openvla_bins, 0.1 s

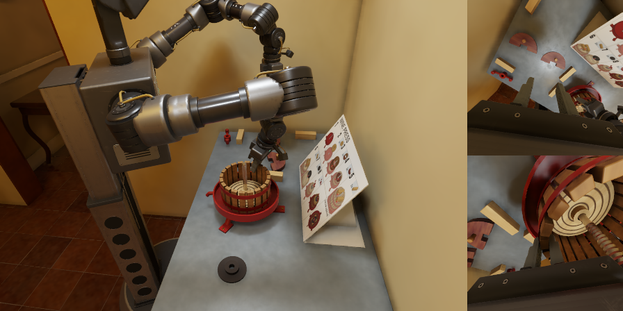R 82 45 1065, -23 70 68, -55 48 -68, 16. L 158 -269 1159, 7 82 57, 27 53 -80, 44. Base. Camera 783, -7 -82 -57

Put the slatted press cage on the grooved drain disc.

128 128 128 129 129 128 69 128 128 128 128 128 128 103 128 128 128
